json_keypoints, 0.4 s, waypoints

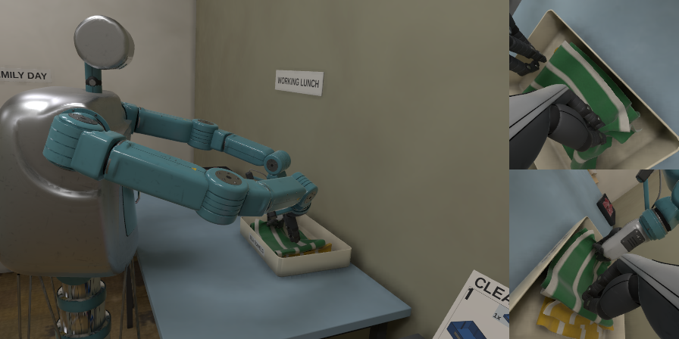R 600 -24 77, 25 5 -97, 2 100 5, 0, tips 14 40 123, 22 48 125, 4 49 125. L 570 142 59, -2 62 -78, -20 76 61, 0, tips 12 -34 125, 21 -48 125, 2 -49 126. Base. Camera 223 -1057 551, 22 94 -24, 97 -22 5
{"right": {"points": [569.8, -29.6, 193.5, 599.4, -34.1, 76.9, 599.8, -14.1, 78.0], "thumb": [13.5, 40.4, 123.3], "index": [22.0, 48.2, 124.9], "middle": [3.8, 49.2, 125.2]}, "left": {"points": [572.9, 67.7, 152.6, 568.4, 150.1, 65.0, 572.4, 134.8, 52.7], "thumb": [12.5, -34.4, 124.9], "index": [21.4, -48.3, 125.0], "middle": [1.8, -49.0, 125.7]}, "base": [0.0, 0.0, 0.000]}

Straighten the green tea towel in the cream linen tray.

{"right": {"points": [569.8, -29.7, 193.5, 599.4, -34.2, 76.9, 599.8, -14.2, 78.0], "thumb": [13.5, 42.2, 122.1], "index": [22.5, 50.5, 125.0], "middle": [4.2, 49.2, 124.8]}, "left": {"points": [572.2, 66.0, 136.7, 568.6, 146.2, 46.9, 572.7, 130.6, 35.1], "thumb": [18.4, -63.6, 113.3], "index": [19.0, -30.3, 116.7], "middle": [5.0, -40.4, 121.0]}, "base": [-0.1, 0.0, 0.000]}
